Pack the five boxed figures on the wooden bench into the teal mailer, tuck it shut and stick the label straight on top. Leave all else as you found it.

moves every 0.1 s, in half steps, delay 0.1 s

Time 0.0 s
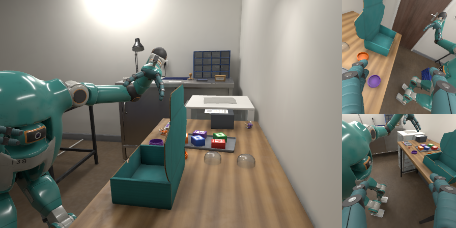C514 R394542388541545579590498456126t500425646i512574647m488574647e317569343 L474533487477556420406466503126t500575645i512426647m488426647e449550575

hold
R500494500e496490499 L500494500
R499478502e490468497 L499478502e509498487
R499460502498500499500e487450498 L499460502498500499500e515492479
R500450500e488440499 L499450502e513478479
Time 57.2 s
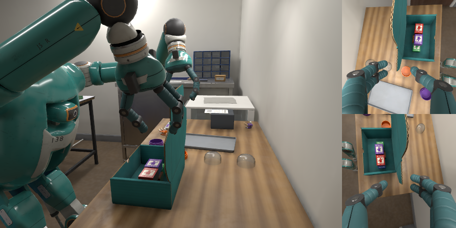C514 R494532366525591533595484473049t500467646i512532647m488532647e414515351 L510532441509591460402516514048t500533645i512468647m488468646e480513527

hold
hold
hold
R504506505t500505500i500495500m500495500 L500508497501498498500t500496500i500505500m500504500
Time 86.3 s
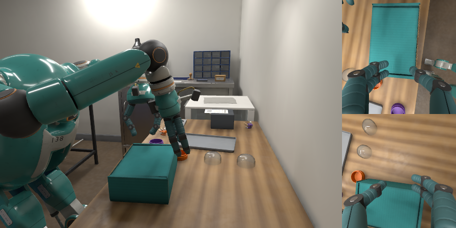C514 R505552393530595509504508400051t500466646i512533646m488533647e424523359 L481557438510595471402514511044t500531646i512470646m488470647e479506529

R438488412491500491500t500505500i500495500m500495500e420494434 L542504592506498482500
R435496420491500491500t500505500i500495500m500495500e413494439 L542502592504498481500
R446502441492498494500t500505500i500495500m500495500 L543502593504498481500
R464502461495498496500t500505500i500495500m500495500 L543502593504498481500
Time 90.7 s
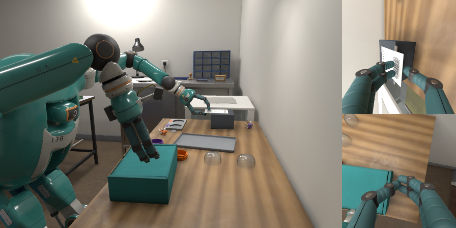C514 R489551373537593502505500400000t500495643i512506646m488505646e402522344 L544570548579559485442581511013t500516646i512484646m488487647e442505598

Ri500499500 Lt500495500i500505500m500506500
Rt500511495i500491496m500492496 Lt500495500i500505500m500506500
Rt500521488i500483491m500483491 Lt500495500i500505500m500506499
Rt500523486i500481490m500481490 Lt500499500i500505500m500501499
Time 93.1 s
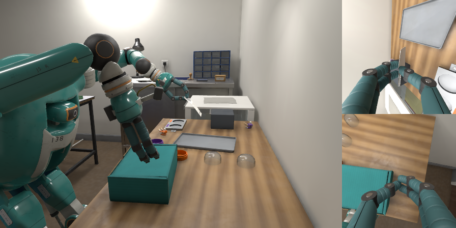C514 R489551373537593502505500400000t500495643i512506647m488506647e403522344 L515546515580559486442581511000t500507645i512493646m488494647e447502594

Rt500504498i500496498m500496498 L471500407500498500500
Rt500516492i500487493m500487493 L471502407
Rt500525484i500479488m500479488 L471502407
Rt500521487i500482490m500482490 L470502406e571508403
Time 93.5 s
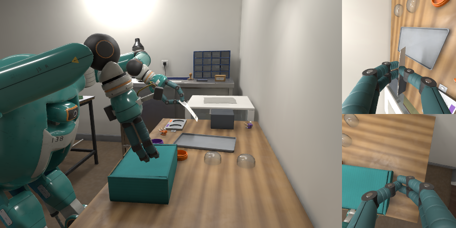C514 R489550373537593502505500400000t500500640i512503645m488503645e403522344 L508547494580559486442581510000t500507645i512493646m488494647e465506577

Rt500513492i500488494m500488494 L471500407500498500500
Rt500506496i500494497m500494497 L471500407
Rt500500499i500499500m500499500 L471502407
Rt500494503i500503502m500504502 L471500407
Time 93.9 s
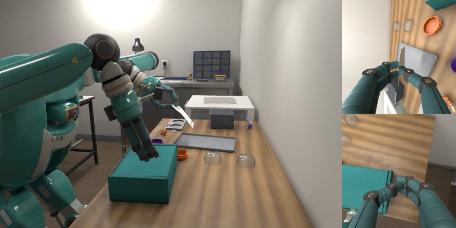C514 R489551373537593502505500400000t500500640i512503645m488503645e402522344 L501547474580558487442581509000t500507645i512493646m488494647e477507553

Rt500494503i500504502m500504502 L470500409t500495497m500508496e520488388
Rt500495502i500503501 L470500406499498502500e507460386
L470500406e495456385
Rm500501500 L470500406500500500500e487460392
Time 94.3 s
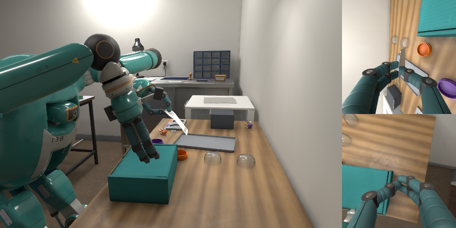C514 R489550373538593502505500400000t500495643i512506647m488506647e402522344 L494546453580559488442581508000t500507645i512493646m488495646e478501528

Rt500504498i500496498m500496498 L470502409502500501500e481472394
Rt500516492i500487493m500487493 L470498409e479488403
Rt500525484i500479488m500479488 L470500409e474498404
Rt500521487i500482490m500482490 L471502407500500500500e467492409
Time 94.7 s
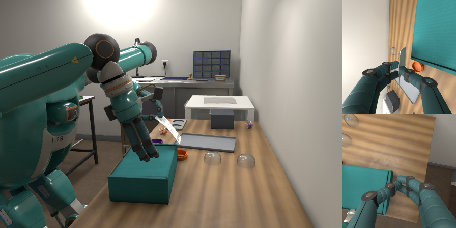C514 R489551373537593502505500400000t500500640i512503644m488503644e403522344 L488547433580559489442581509000t500507645i512493646m488495646e473498505

Rt500513492i500488494m500488494 L471498407e457482409
Rt500506497i500494498m500494498 L471502412498498499500e455492415
Rt500499500i500499500m500499500 L477512433
Rt500494503i500503502m500503502 L486520458
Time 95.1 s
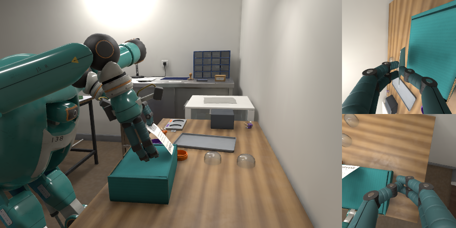C514 R489551373537593502505500400000t500500641i512503645m488503645e402522344 L481548415581559490442581508000t500507645i512493646m488495646e464497487

Rt500494502i500503501m500504501 L490526483499502502500
R502500504502500501500i500503501m500503501 L487530498
R503504520507502508500 L483530503
R506508536515504513500 L480528503
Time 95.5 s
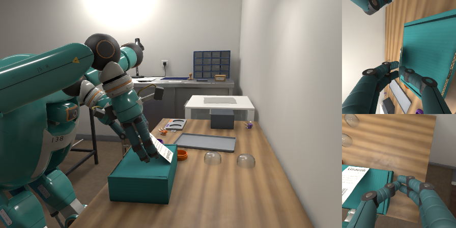C514 R489551375535594504504502400000t500495642i512506646m488506646e404522345 L478554413580559489442581508000t500507645i512493646m488495646e463500484

R508510550520506517500t500503499i500497499m500496499 L480526503
R509512556522506521500t500515492i500487494m500487494 L483526503
R509512559522506524500t500525484i500479488m500479488 L484526501
R509512559523506522500t500521486i500482489m500482489 L486524502
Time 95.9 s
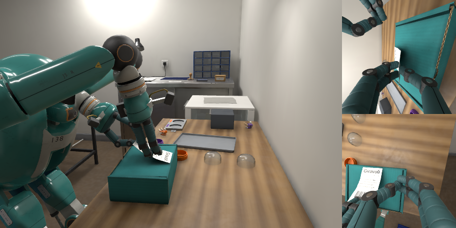C514 R491553387521596518498519402000t500501640i512502645m488502645e414525351 L475560413580559489442581508000t500507645i512493646m488495646e462503482

R509514559523506522500t500512493i500489494m500489494 L489522502t500495499i500506497
R508512558522506521500t500505497i500494498m500494498 L492518501
R507510548518506516500t500499500i500499500m500499500 L494512501
R506508536515504513500t500494503i500504502m500504502
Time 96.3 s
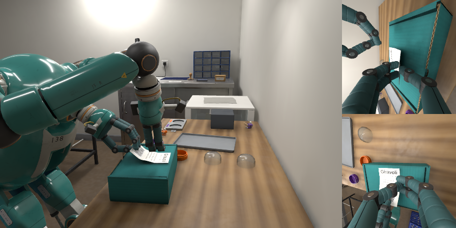C514 R493556400508594533490534406000t500500640i512503645m488503645e422528357 L473564414580559489442581508000t500507645i512493646m488495646e462505481

R502504521509502509500t500494502
R501502508t500495502i500503501m500503501
hold
hold
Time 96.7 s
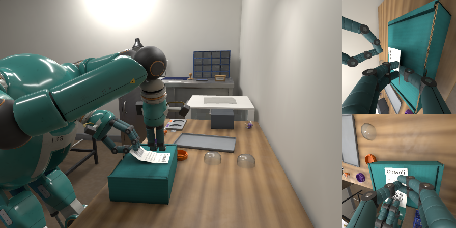C514 R493557403505593537488537408000t500495642i512506647m488506647e424529359 L473564413580559489442581508000t500507645i512493646m488495646e462506481

R500500500t500504498i500497498m500497498
Rt500516492i500487493m500487493
Rt500525485i500479488m500479488
Rt500521487i500482490m500482490
R499502502t500512492i500488494m500488494
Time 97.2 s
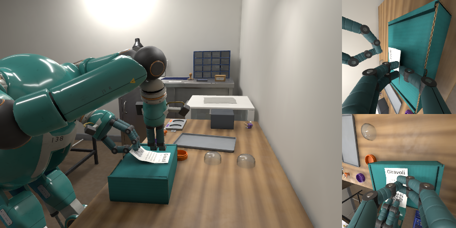C514 R493557403505593537488537408000t500502640i512502644m488502644e423529359 L473564413580559489442581508000t500507645i512493646m488495646e462506481

R492508514t500505496i500494497m500494497e494502495
R483516527t500499500i500499500m500499500e490506493
R474522536502500501500t500494503i500504502m500504502
R473524537t500494503
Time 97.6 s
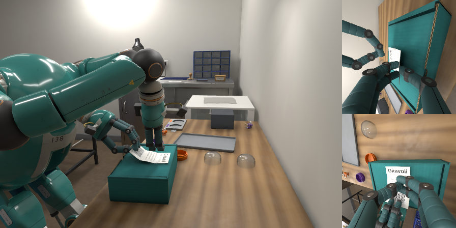C514 R490559407505593537488537408000t500500641i512503645m488503645e422531358 L473564413580559489442581508000t500507645i512493646m488495646e462505481

R480524527t500495502m500503501
R488524513i500502501
R494522505
R497520500t500503499i500497499m500496499
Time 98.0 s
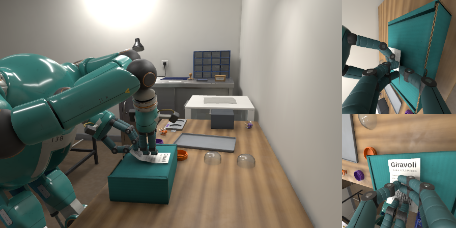C514 R487565412505593537488537408000t500495642i512506647m488506646e420534357 L473564413580559489441581508000t500507645i512493646m488495646e462505481

R497520500t500515492i500487494m500487494
R494520501t500524484i500479488m500481489
R497516500t500519488i500485491m500486492
Rt500511494i500492496m500493497
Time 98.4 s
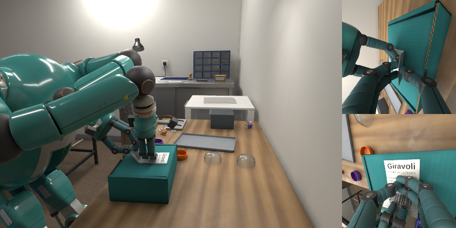C514 R486568412505593537488538408000t500500640i512500644m488501643e419536357 L473564414580559489441581508000t500509646i512494645m488495646e462506481

Rt500503498i500499500m500498500 Lt500492496i500504498
Rt500498501i500504502m500503502
R500506500t500495502i500506503m500506503 Lt500494497i500503499m500505498
R500496500t500496502i500506503 Lt500498499i500501499m500502499
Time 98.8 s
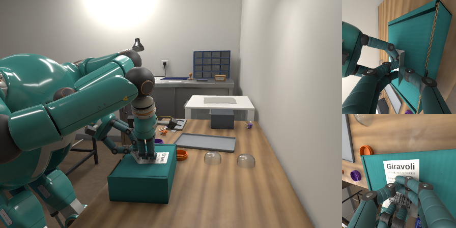C514 R486568412505593537488538408000t500497641i512501644m488502644e420535357 L473564414580559489441581508000t500509646i512494645m488495646e462506481

R507484498i500506503 L501496498t500501500i500499500m500499500
R528482496t500497501i500505502 L501494498t500502500i500498500m500498500
R545490496 L503496500t500504500i500497500m500497500
R537504497t500510495i500492496m500492496 L504498501t500505500i500495500m500495500
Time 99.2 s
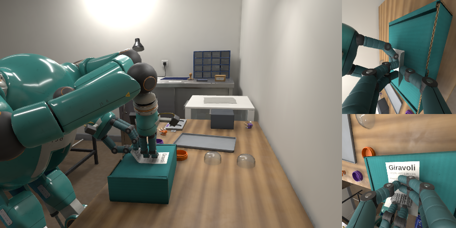C514 R490565412505593537488538408000t500494643i512507647m488507647e424534360 L473563413580559489442581508000t500510646i512493645m488494646e462505481

R520516497t500521488i500483491m500483491 L503498500t500512500i500489501m500488500
R510522497t500524484i500479488m500479488 L500496500t500511499i500491501
R506520499t500516490i500486492m500486492 L497496500t500509499
R502514501t500508495i500493497m500492496 L496496502
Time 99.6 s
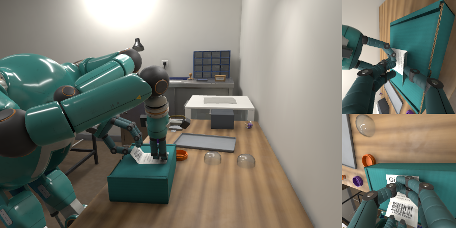C514 R494567411505593537488538408000t500501639i512500643m488501644e425535362 L473562413580559489442581508023t500523646i512483646m488483646e462505481

Rt500502499i500499500m500498500 L494498501t500500499
Rt500496502i500504503m500503502 Lt500497499i500499500
Rt500493503i500507504m500506503 L497498500t500495498
Rm500506503 L497498500t500494498
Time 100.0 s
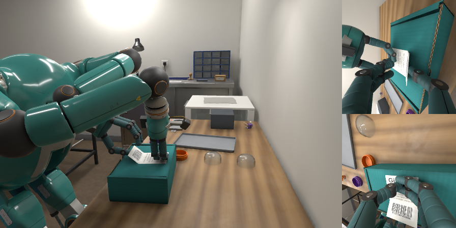C514 R494567411505593537488538408000t500498640i512501644m488501644e425535361 L473562413580559489442581508028t500526646i512482646m488482646e462504481

Ri500507503m500507503 Lt500493498
Rt500495502 L496498499t500493499
Ri500508504 Lt500493499
L496496499t500493499
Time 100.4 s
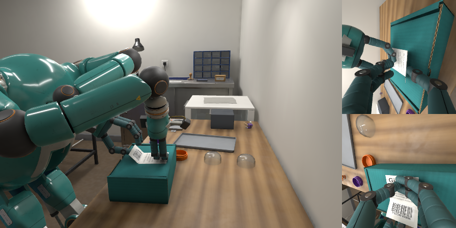C514 R494567411505593537488538408000t500497640i512501644m488501644e425535361 L473562413580559489442581508024t500523645i512481646m488481646e462504481

Rt500495502
hold
Rt500495502i500509504
Rt500495502m500508503 Lt500495498
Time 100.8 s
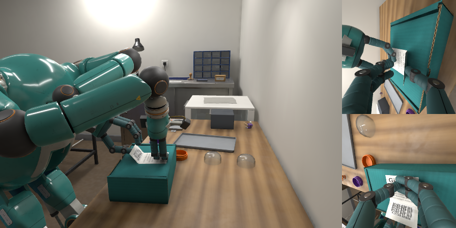C514 R494567411505593537488538408000t500496640i512501644m488501644e425535361 L473562413580559489442581508022t500520646i512481646m488481646e462504481

L496498499
Rt500495502
L496496499
hold
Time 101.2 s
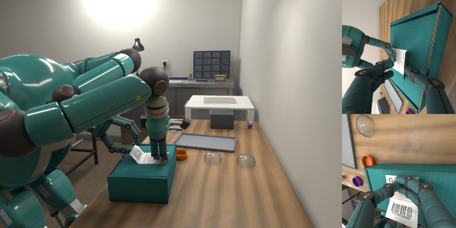C514 R494567411505593537488538408000t500495640i512501644m488501644e425535361 L472562413580559489442581508021t500520646i512481646m488481646e462504481

hold
Lt500496498
hold
L494498501
L476496502e488486489
R500510500 L460492508499498502500t500497498e481468486
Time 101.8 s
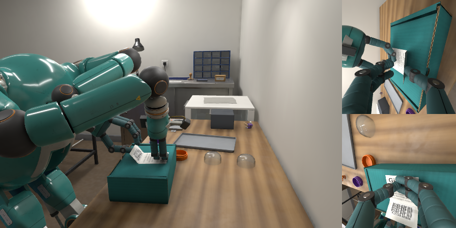C514 R494567411505593537488538408000t500495640i512500644m488501644e425535361 L471562414580559489442581508022t500520645i512481646m488481646e461503480

R497498500 L464484526491490506500t500499500e490462500
R492486501 L482482541483484513500t500503501e511462525
R468484504500498500500e498494496 L496482549478480516500e518460543
R444490506t500510496i500495497m500494497e466498468 L503482550477478518500t500502501e521460550
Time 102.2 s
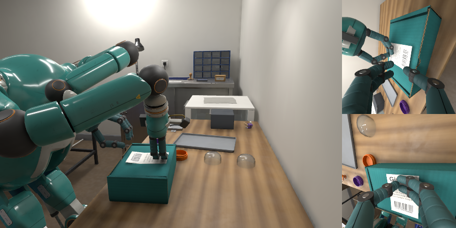C514 R493565411505593537488538408000t500492642i512507647m488508647e424534360 L465558420577563490437577496020t500518645i512481646m488481646e462494485

R431498506t500522489i500483490m500483491 L505486551477478518500e527478554
R431502506t500491503i500500501m500500501 L505484551477480518500e531490560
R450504508t500489505 L506480549475480517500
R466518505t500490505 L506484549477478518500
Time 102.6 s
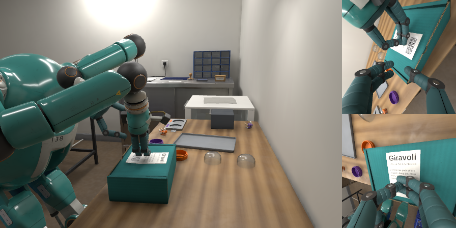C514 R479565413505593537489537408000t500495640i512504646m488504646e415535353 L466554431570571489429565472021t500520645i512481646m488481646e468491498

R482522501t500495503i500501501m500501501 L508484550478478516500
R493522500t500498501 L508484550478480516500
R497520500t500500501i500501501m500500501 L505484551477480518500
R498516503t500501501 L507484552475478517500
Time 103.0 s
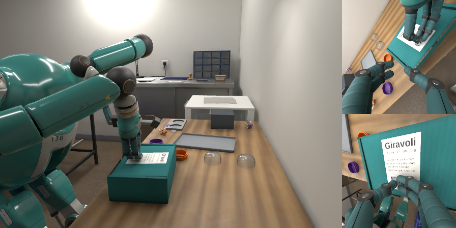C514 R475568413506593537489538408000t500487645i512502645m488502645e412536351 L467551442562577486428549450021t500520645i512481646m488481646e474491513

Rt500498500i500504502m500503502 L508484550475478517500
Rt500511495i500495498m500494498 L508482550477480518500
Rt500522488i500487493m500486493 L507482552478480516500
Rt500527483i500483490m500482489 L505484551478480516500
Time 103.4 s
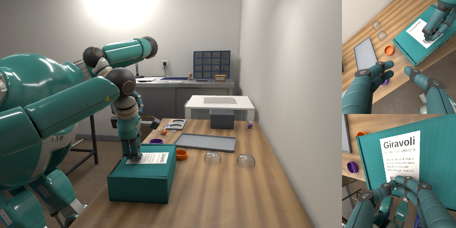C514 R475568413505593537489538408000t500491644i512498643m488498644e412536351 L469547453554582481432528432021t500520645i512481646m488481646e476492531

Rt500519489i500488494m500488493 L506484549477478518500
Rt500522486i500485492m500485491 L506484549478480516500
Rt500522486i500485491 L507486545479482515500
L506488536483484513500
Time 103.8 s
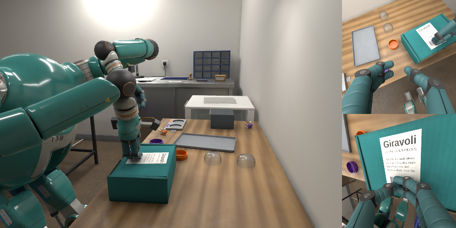C514 R475569413505593538489538408000t500494642i512496643m488497643e412536352 L470544464547585474442507419021t500520645i512481646m488481646e475494549

L503492520491492506500
Rm500485491 L501498506
Rt500522487 L500500500500500500500
hold
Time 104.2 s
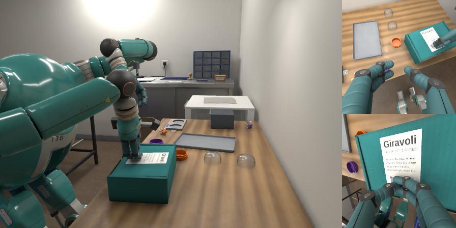C514 R475569414505592538489538408000t500494642i512496643m488497643e412536352 L470542468545585471446500416021t500520645i512481646m488481646e473495554

hold
R501510498
R501514498
hold
L501502498
hold
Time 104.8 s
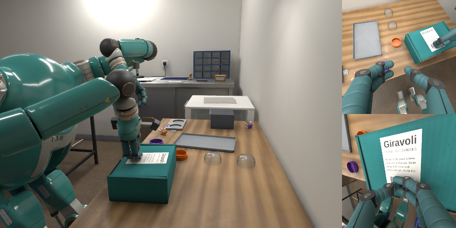C514 R475569414506592538489538408000t500494642i512496643m488497643e412536352 L470542468545585471446500416021t500520645i512481646m488481646e473495554

hold
R501502498t500521487i500486492 Lt500505500i500495500m500495500
R501488498t500510494i500498498m500497497 Lt500513500i500487500m500487500
R503466500t500488502i500520503m500520503 Lt500521500i500480500m500479500
R501446496498500499500t500472504i500534504m500534504 Lt500519500i500481500m500480500
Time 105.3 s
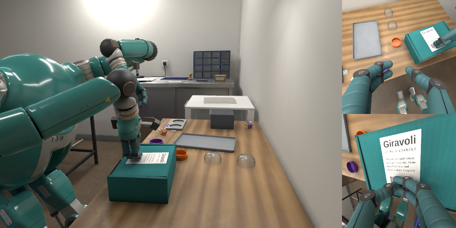C514 R475567413505593538489538408000t500493642i512498643m488499643e413535352 L470542468545585471446500416037t500528646i512473647m488474646e473495554

R490442473494496491500t500471504i500530504m500530504 Li500487500m500487500
R480444446490490483500i500524501m500523501
R474456424488486476500
R469468413486486472500
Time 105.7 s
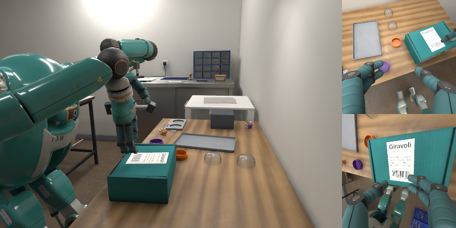C514 R472554405512594533496534406049t500465646i512531647m488531647e405528346 L470542468545585471446500416068t500543646i512458647m488458646e473495554

R467474409484484471500
R467476409483484473500
R467476409484484471500m500501500
R469476413486484472500
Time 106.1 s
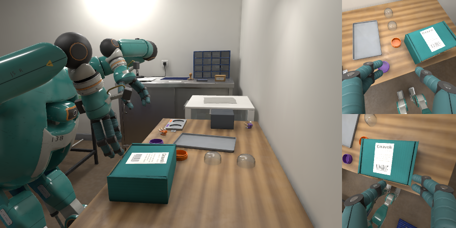C514 R465548385529593524514520403055t500464646i512536646m488535647e383519338 L470542468545585471446500416069t500544646i512457647m488458646e473495554

R473480428488488479500e399436493
R480484443490490483500e414422506
R483488453492490484500e420390525
R485488457493492485500e429366547
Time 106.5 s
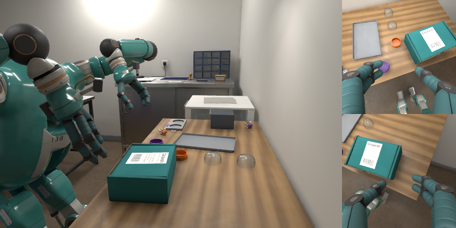C514 R460544370542589519525508404055t500464646i512536646m488535647e362501340 L470542468545585471446500416069t500544646i512457647m488458646e473495554

R485486457493492485500e445380554
R488488459492494487500e460426540
R493494475496498492500
hold
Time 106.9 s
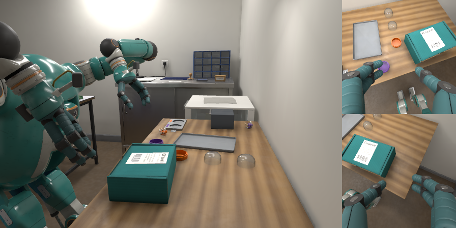C514 R457541361550585516530500405055t500464646i512536646m488535647e354483348 L470542468545585471446500416069t500544646i512457647m488458646e473495554

hold
hold
hold
hold
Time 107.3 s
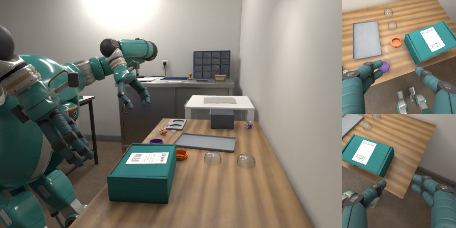C514 R457541361551585516530500405055t500464646i512536646m488535647e353483348 L470542468545585471446500416069t500544646i512457647m488458646e473495554

hold
hold
hold
hold
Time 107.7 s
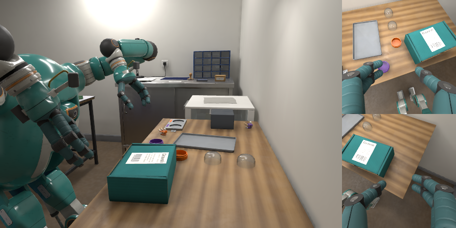C514 R457541361551585516530500405055t500464646i512536646m488535647e353483348 L470542468545585471446500416069t500544646i512457647m488458646e473495554

hold
hold
hold
hold
